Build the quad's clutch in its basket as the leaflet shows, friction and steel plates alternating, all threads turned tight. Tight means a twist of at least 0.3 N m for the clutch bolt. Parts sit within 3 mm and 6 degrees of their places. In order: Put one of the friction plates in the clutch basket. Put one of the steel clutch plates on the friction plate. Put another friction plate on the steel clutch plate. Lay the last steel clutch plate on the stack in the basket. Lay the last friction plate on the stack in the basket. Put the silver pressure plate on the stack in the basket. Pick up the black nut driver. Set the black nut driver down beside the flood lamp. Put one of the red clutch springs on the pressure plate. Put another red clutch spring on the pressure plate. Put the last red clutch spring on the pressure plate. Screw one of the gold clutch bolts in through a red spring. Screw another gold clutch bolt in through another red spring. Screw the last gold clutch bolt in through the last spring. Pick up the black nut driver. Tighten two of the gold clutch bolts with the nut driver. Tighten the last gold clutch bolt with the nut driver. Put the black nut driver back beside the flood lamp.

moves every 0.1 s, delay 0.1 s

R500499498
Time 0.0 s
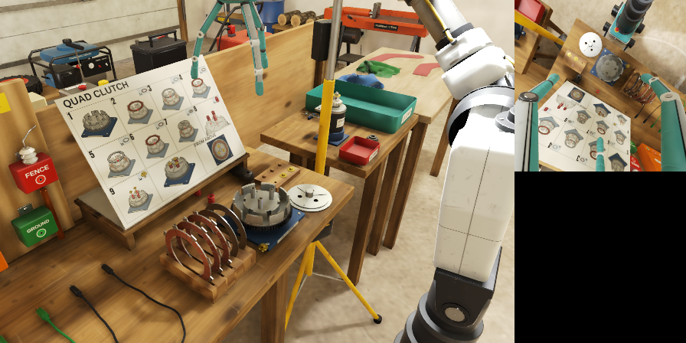C533 R490563438500600500444500417175t500404700i583548700m417548700e574508473

R501497498e497505505
R501491498e492511510
R502483498e489513513
R502475498e486511512
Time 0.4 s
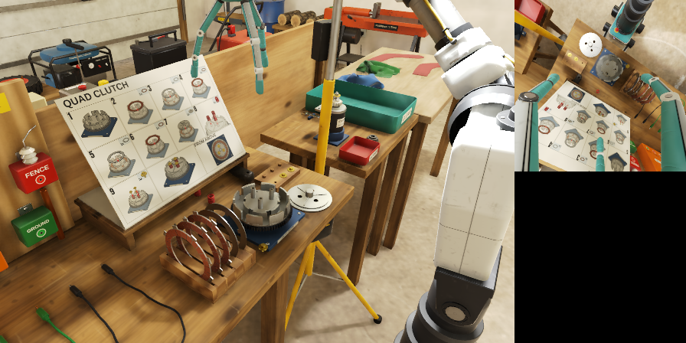C533 R491561438500600500444500417175t500404700i583548700m417548700e572510475

R501468498501500501500e486507509
R501466498e486502505
R500469498e489497502
R500473498e492494501
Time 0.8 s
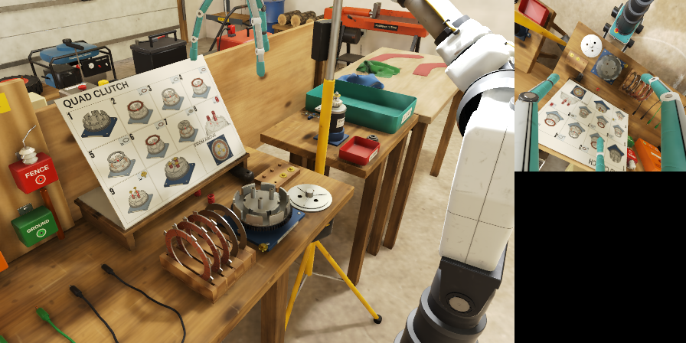C533 R491553438499600500444500417175t500404700i583548700m417548700e569511477

R500475498e493491500
R500474498e493490500
R500473498e493488499
R500474498e494488499
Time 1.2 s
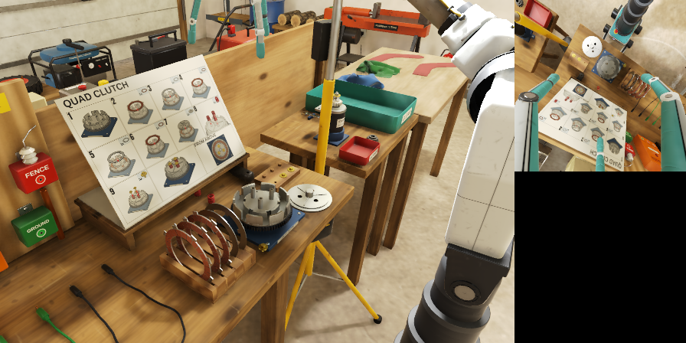C533 R491543438499600500444500417175t500404700i583548700m417548700e566508476

R500476499e495488500
R500475499500500499500e494488499
R500474499e495486499
R500473498e496483499
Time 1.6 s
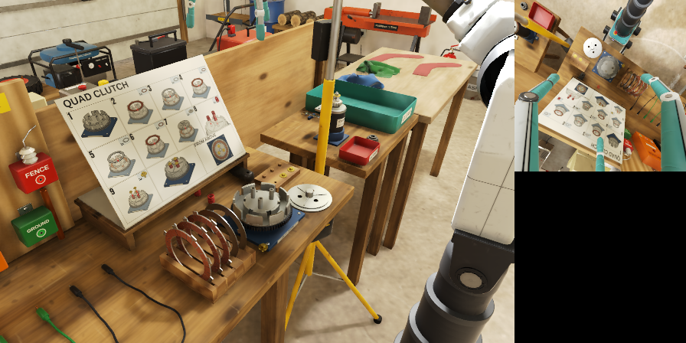C533 R491537438500600500444500417175t500404700i583548700m417548700e565504476

R500473498500500500500e498479499
R499473498e500477499
R500475499e501477500
R500480499e501479502
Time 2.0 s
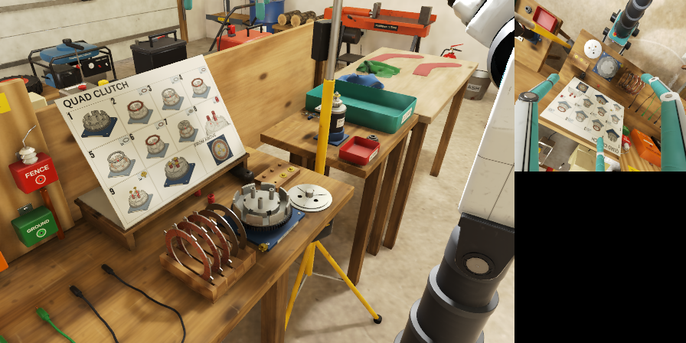C533 R491527438500600500444500417175t500404700i583548700m417548700e564496475

R500487498e501486503
Re500492502
hold
hold
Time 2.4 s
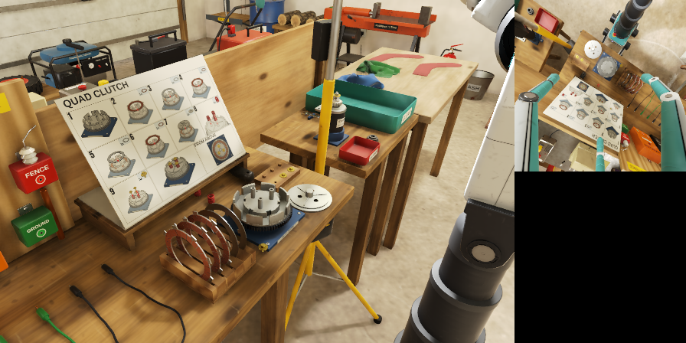C533 R490525438500600500444500417175t500404700i583548700m417548700e564492476

hold
hold
B500502500
B500510500
B500523500
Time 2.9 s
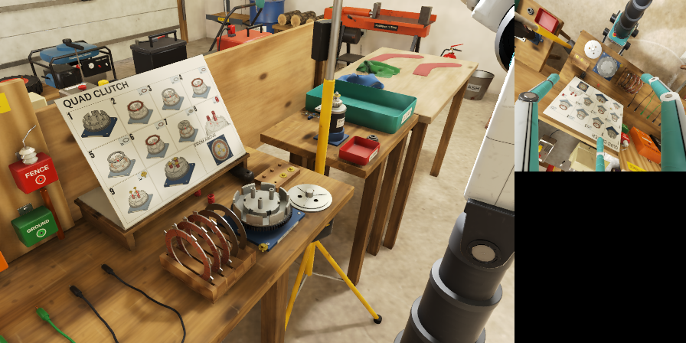C533 R490524438500600500444500417175t500404700i583548700m417548700e563492475

B501539500
B501552500
B501560500
B501563500
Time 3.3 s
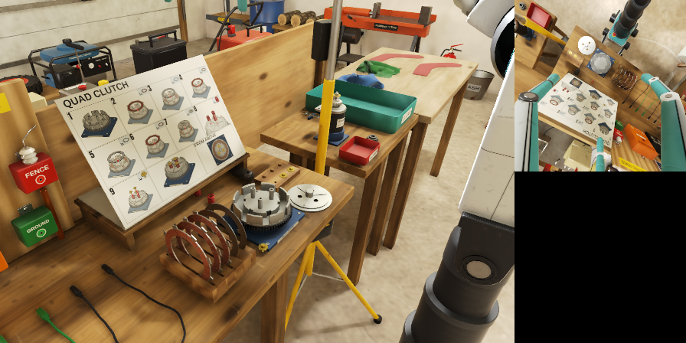C533 R479525422500600500444500417175t500404700i583548700m417548700e550492457

R500498498 B501562500
B501556500
B501547501
B501535501
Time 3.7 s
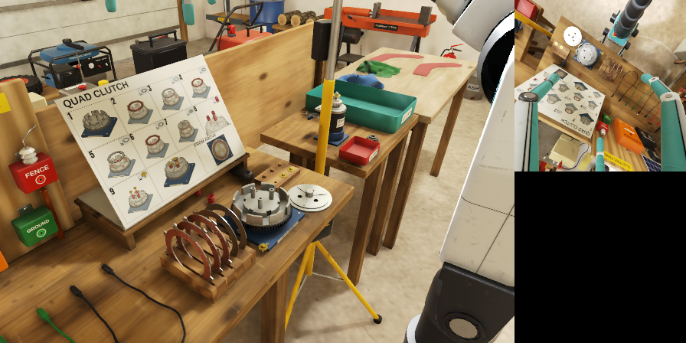C533 R463524400500600501444501417175t500404700i583548700m417548700e538492439

B500521500
hold
hold
hold
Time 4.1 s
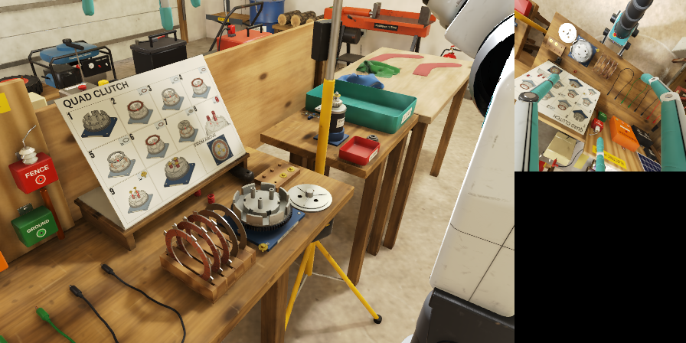C533 R461524396500600501444501417175t500404700i583548700m417548700e536492436

hold
hold
hold
R498499494
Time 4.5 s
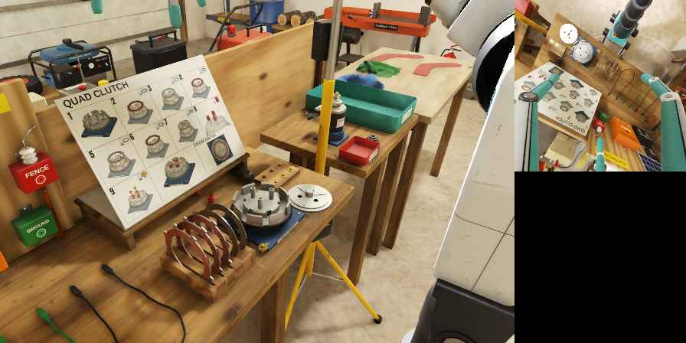C533 R462524399500600500444500417175t500404700i583548700m417548700e536492436

hold
hold
hold
R494499493498500503500t500502500i499499500m501499500e502497500 B500500500
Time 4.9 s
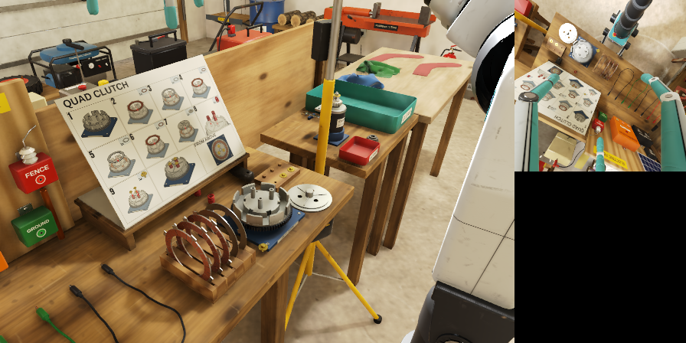C533 R462524398500600500444500417175t500404700i583548700m417548700e535492435

R484499487496500507500t500507500i494497500m506497500e505491499
R470500480494500512500t500512500i490494500m510494500e507486497
R457501476493501517500t500511500i490495500m510495500e504492498
R442503479494501523500t500511500i491495500m509495500e498502499
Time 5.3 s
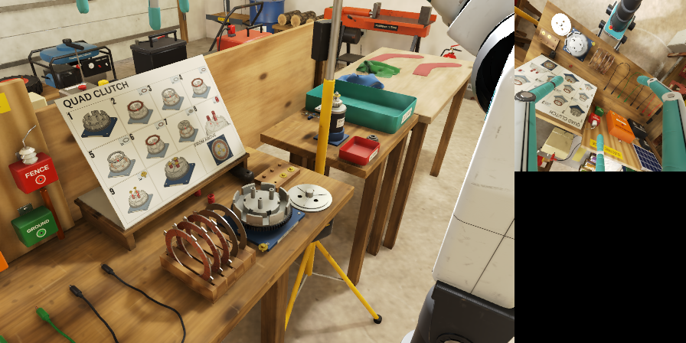C533 R456525394492600496444492417158t500415700i574543700m426543700e536490434

R429504486497502528500t500511500i491495500m509495500e491514501
R421505496502501531500t500511500i491494500m509494500e487522502
R418504504508500533500t500511500i491494500m509494500
R418502512515497534500t500511500i491494500m509494500
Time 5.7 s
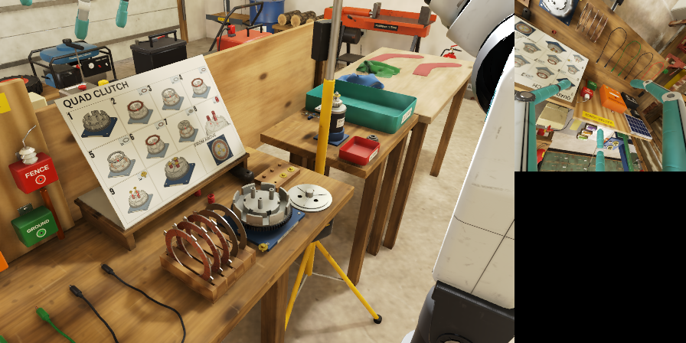C533 R428526390461592495449474418127t500431700i561535700m439535700e533493433

R419499516521494536500t500511500i490495500m510495500
R421495515528489537500t500511500i490495500m510495500
R426492509534483538500t500511500i490495500m510495500e491523503
R436492495540476536500t500511500i490494500m510494500
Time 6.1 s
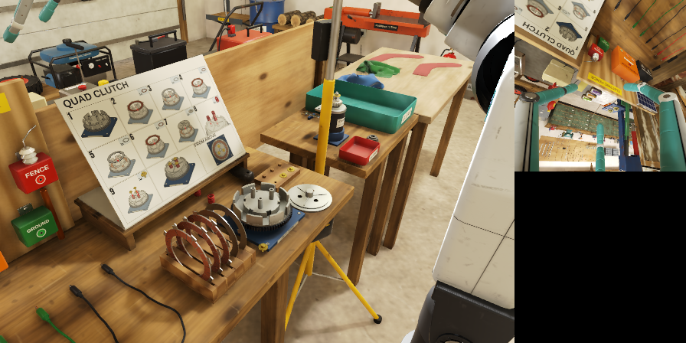C533 R404525396433574509463477410101t500445700i550529700m450529700e529498433

R449496480543470532500t500512500i490494500m510494500
R465505462544464527500t500512500i490494500m510494500
R479516449545460522500t500512500i490494500m510494500
R494529439544457516500t500512500i489494500m511494500
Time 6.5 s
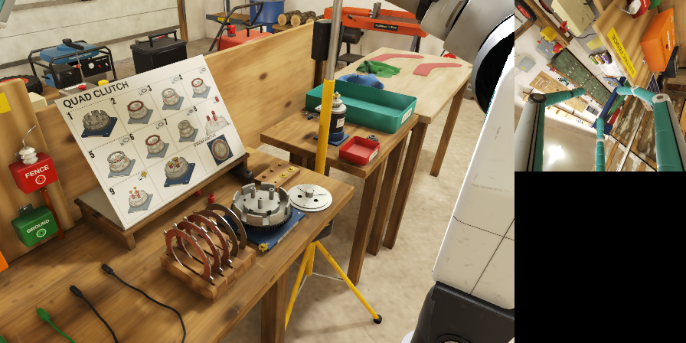C533 R386522391410543509496513401070t500461700i537521700m463521700e527505433

R507540435542457511500t500513500i489494500m511494500
R519549436539458506500t500513500i489494500m511494500e507505509
R528555440536460503500t500513500i489493500m511493500e508494506
R536557446533461499500t500512500i489493500m511493500e509481502
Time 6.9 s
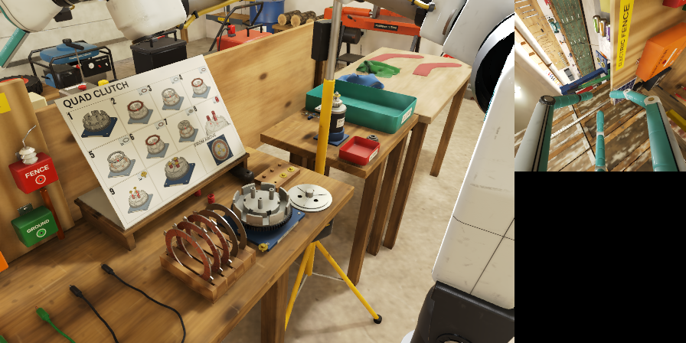C533 R389536367408534480537560430032t500480700i521512700m479512700e528510437

R543557451532462497500t500506500i490494500m510494500e509468496
R550555457532462495500t500503500i495497500m505497500
R555553463532462493500t500504498i496498498m504498498
R560552472533463491500t500501500i499500500m501500500
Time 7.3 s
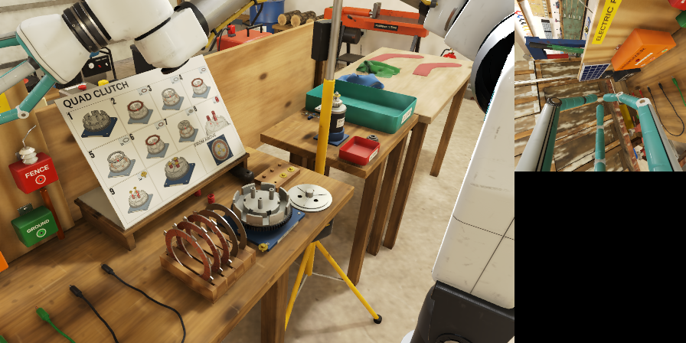C533 R404555351422548459560576475012t500488699i511506699m489506699e531498434

R563551481533464490500
R564552494533466489500
R562551505532469488500
R552544513527475488500e501454444
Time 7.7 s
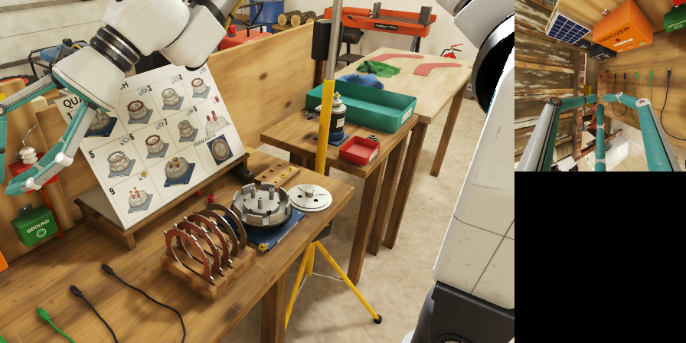C533 R425573347445570455567570526013t500488700i511507700m489507700e533475418

R541534515522481489500e499475465
R531527516517486491500e497492485
R527525517515489492500e497501496
R530529522517489491500e496505501
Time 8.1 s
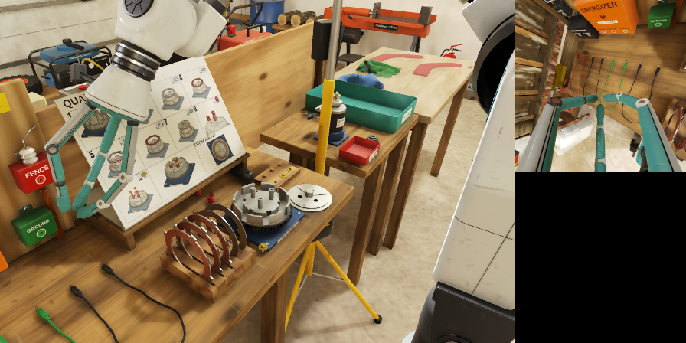C533 R437583352459583461566556550013t500488700i511507700m489507700e534469410

R538535529521487488500e494507501
R545539539524486485500e492508501
R549541546525487482500e491509500
R549537546524489481500e490510499
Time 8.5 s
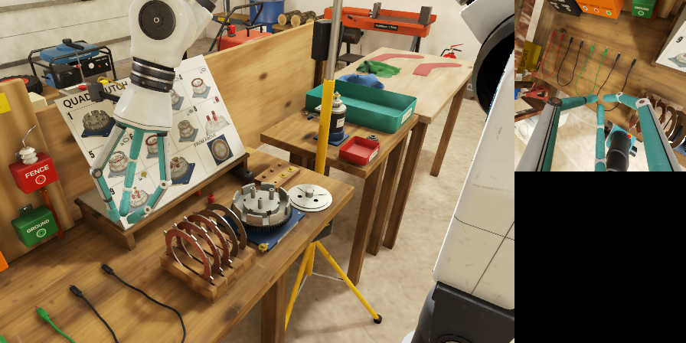C533 R452597364477595478563532571013t500488700i511507700m489507700e532471411

R545530540521492481500e489511498
R538522531516494483500e490511500
R529515522512496487500e492511504
R519509513508498491500e494510505
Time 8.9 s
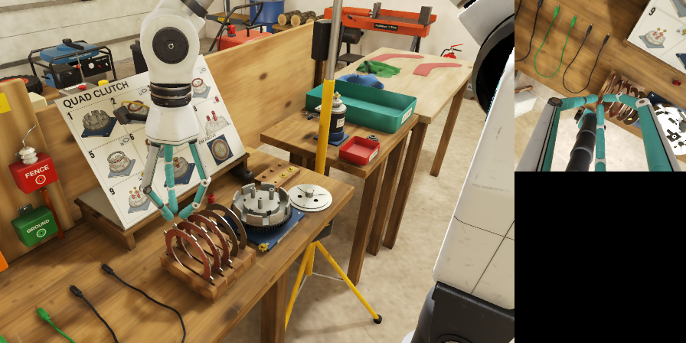C533 R466605377495600496561506579013t500488700i511507700m489507700e530474411

R511504506
hold
hold
R501499498
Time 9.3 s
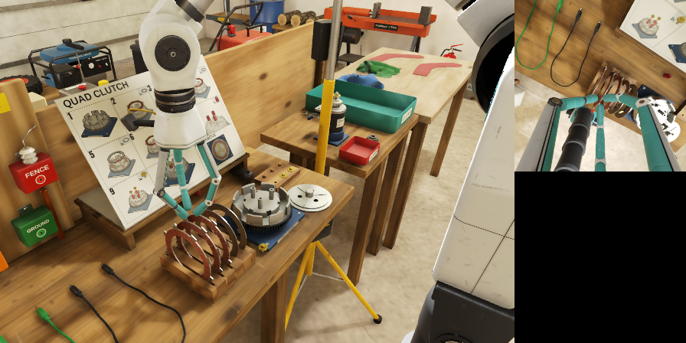C533 R469607380500600500560500580013t500488700i511507700m489507700e529475412

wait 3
R500499497
R501498497
hold
hold
R500499498
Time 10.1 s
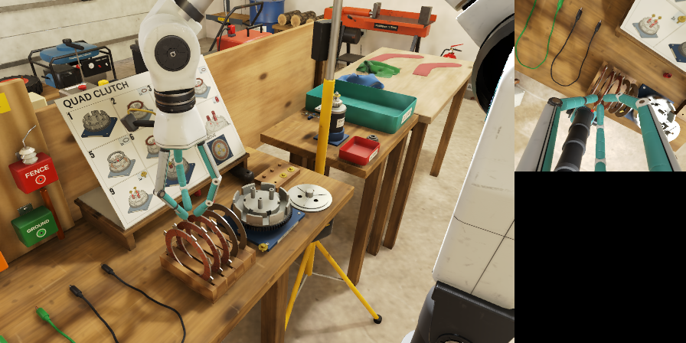C533 R469607379500600500560500580013t500488700i511507700m489507700e529475411

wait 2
R497508496e494511505
R494516493e488521508
R492524492e484529511
R492526494e485531512
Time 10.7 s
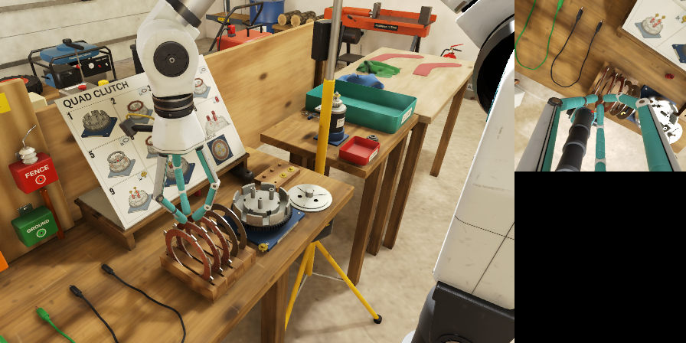C533 R468611378500600500560500580013t500488700i511507700m489507700e526479413

R495524495e488528511
R498521497500500500500e491523510
R500514498e494516507
hold
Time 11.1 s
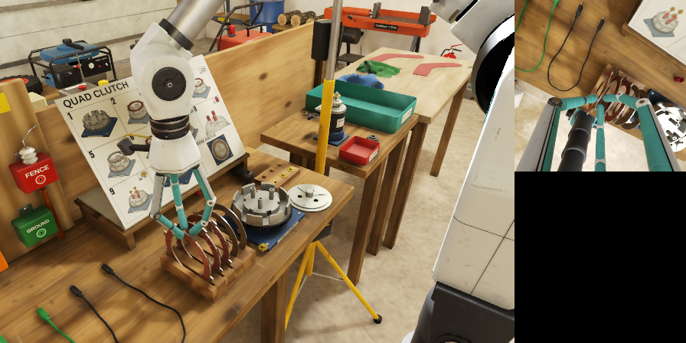C533 R466618377500600500560500580013t500488700i511507700m489507700e523487416

hold
hold
hold
Rt500506500i495497500m505497500
hold
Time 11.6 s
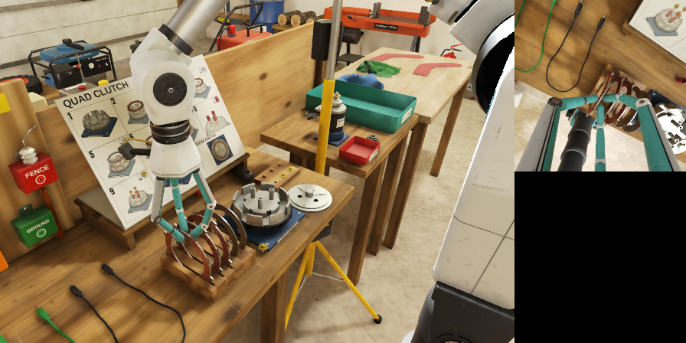C533 R466619377500600500560500580010t500490700i510506700m490506700e522488416

Rt500506500i495497500m505497500
Rt500501499i500499499m506496499
Rt500506497i494495497m506495497
Rt500513495i486491494m512491494
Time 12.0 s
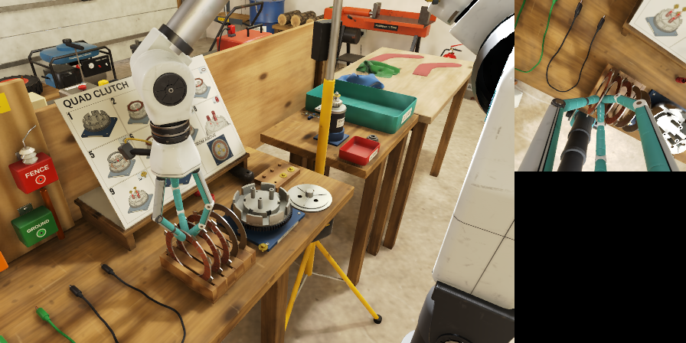C533 R466619377500600500560500580003t500491700i507505700m495504700e522488416

Rt500519492i480487490m517488490
Rt500519492m518487490
Ri485487492
Rt500517493m515487491
Ri482488491m518488491
Ri483488491
hold
Ri483487491
R500497498t500517494
R500490498e504501507
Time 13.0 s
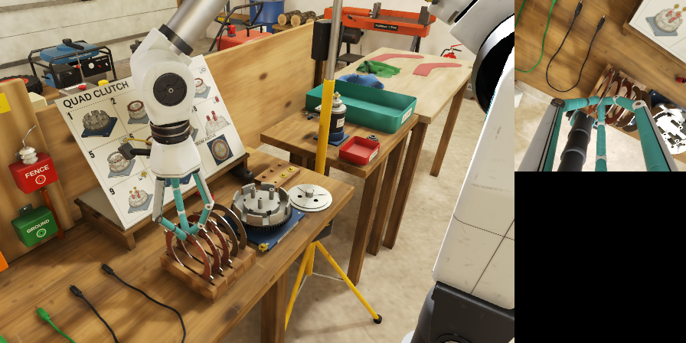C533 R466619377500600500560500580000t500494699i503504698m497504699e522488416

R500480498e509500513
R501467499e514500520
R501456499e519499526
R502445501498501503500e528494531
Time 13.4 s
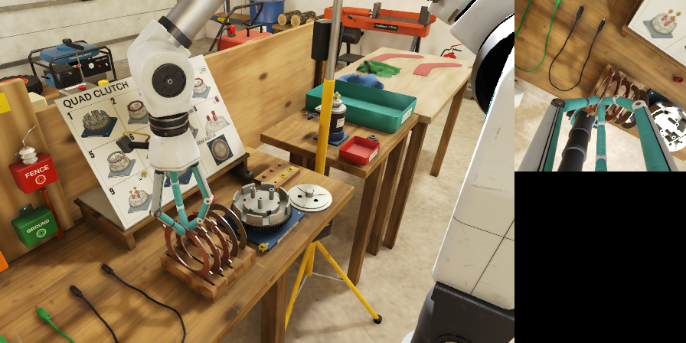C533 R466614377500600500560500580000t500493699i503504698m497504699e524487419

R505439504496502507500
R510436509493504511500
R518437515491505515500
R527443525488506518500
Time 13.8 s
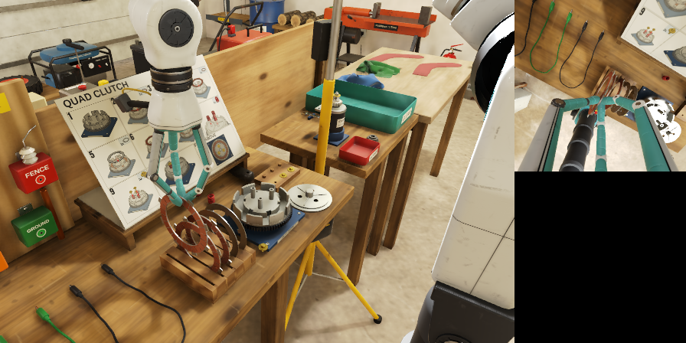C533 R467594379492600495562509578000t500493699i503504698m497504699e541481432

R535454535486507520500e600506564
R542470542484507522500e611531570
R545485545483507522500
R547500546483507523500
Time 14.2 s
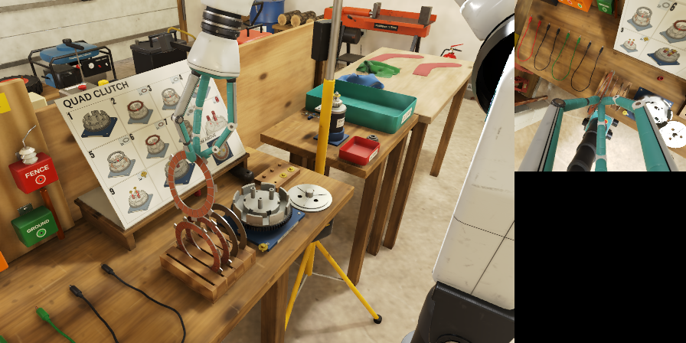C533 R476580389469593482562534570000t500493699i503504698m497504699e573486453

R546510545482507523500
R546519544481507523500
R545526543480506523500
R542531541480506522500
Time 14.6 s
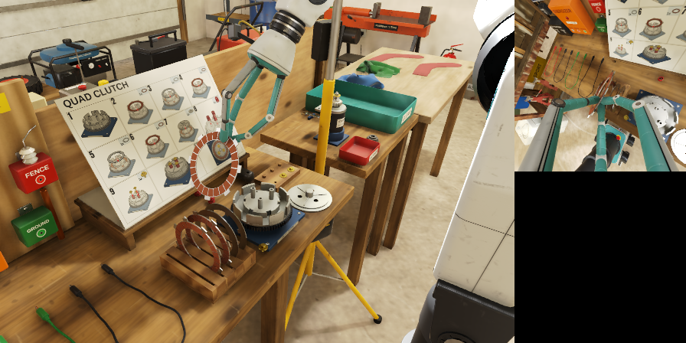C533 R488581402448580469556559558000t500493699i503504698m497504699e603505463

R538532537481505521500
R534532534483505519500
R531533532484505517500
R528534531486505516500t500517493
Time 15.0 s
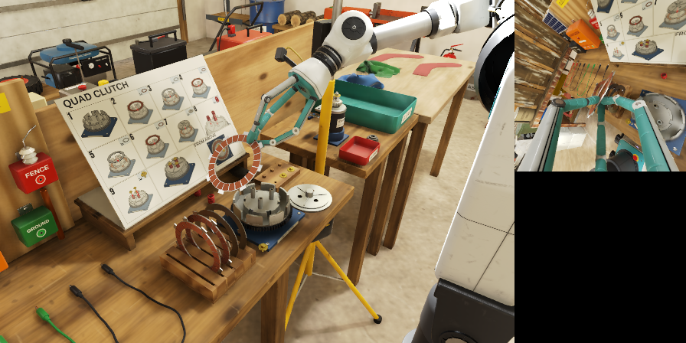C533 R499589413431558456542581540000t500493699i503504699m497504699e635532458

R527537530486504515500
R527543530486504516500
R528550530485503517500
R526554529486504516500
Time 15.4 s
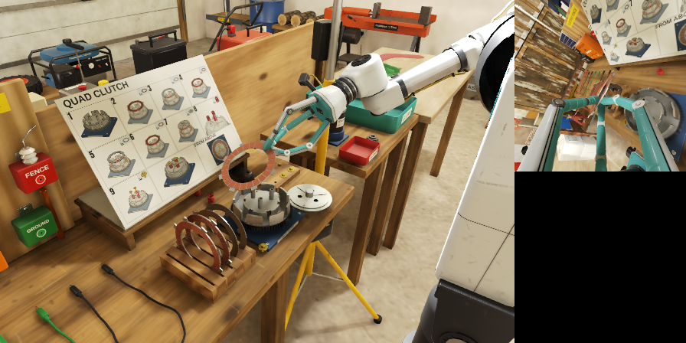C533 R508601423421535450528594522000t500493699i503504698m497504699e647538451

R522555526489504514500e471507516
R515548519492503510500e470511515
R509538512496502507500e476515511
R504523505e486512506
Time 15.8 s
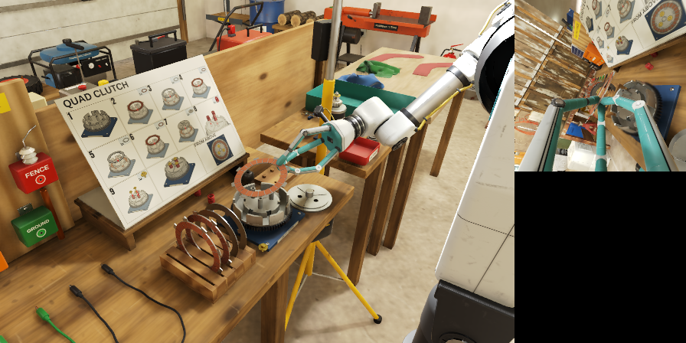C533 R515617431416517449515599508000t500493699i503504698m497504699e639541456

R502511501499501502500
hold
hold
hold
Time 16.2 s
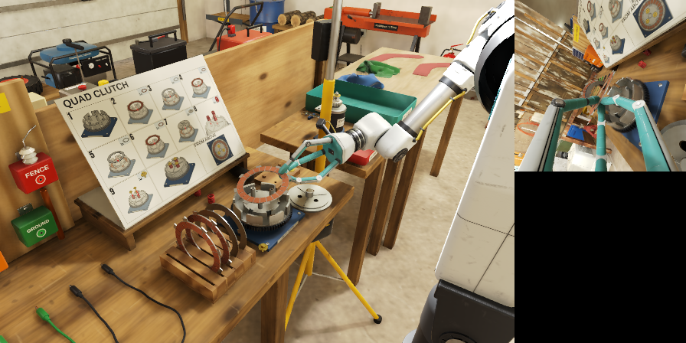C533 R515622432415514449512599507000t500493699i503504698m497504699e637542457

R500499498
R500502498
R499510499499500499500
R498517500e488512504
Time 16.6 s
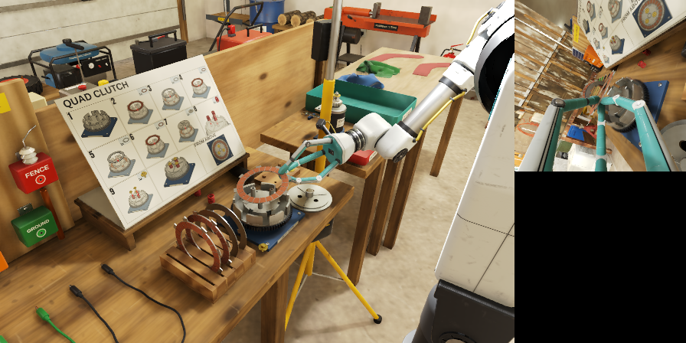C533 R515622432415514450512599507000t500493699i503504698m497504699e636543457

R498519500e487514504
R498518498499500500500e489513503
R500515498e491512502
R500512498e494509501
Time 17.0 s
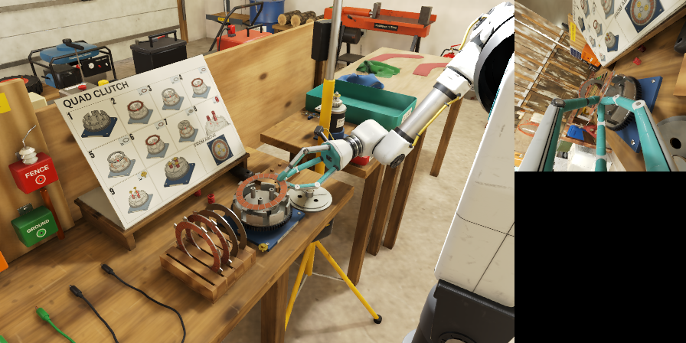C533 R515628433415514449513599505000t500493699i503504698m497504699e633547458

R501507500e497508500
Re500505499
hold
hold
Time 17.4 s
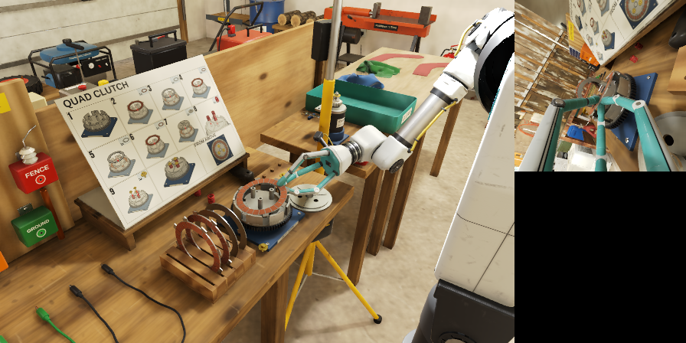C533 R515631433415514449513599505000t500493699i503504698m497504699e632548458

hold
hold
Rt500514495i486490493m514490493
R501498499t500505499i495496498m505496498
R502498499t500499500i501500500m499500500
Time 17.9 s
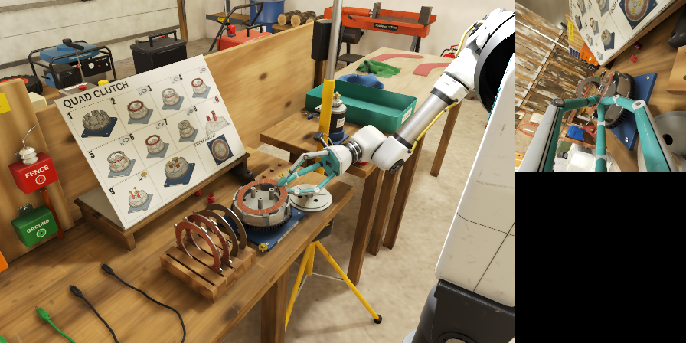C533 R515631433415514449513599505000t500493699i503504698m497504699e632548458

R503497500t500499500i501501500m499501500
R504497501t500499500i502501500m498501500e504502498
R507496502t500498499m498500499
R510495504t500496499i503501499m498501499
